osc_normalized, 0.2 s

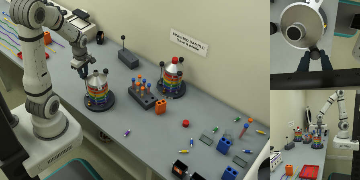R 349 138 193, 0 2 -100, -97 -24 -1, 25. Base. Camera -170 -842 1203, 46 51 -72, 75 -67 0

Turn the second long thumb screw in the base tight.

[-0.001, 0.000, 0.000, 0.005, 0.003, -0.659, 0.72, 0.000, 0.000, 0.000]
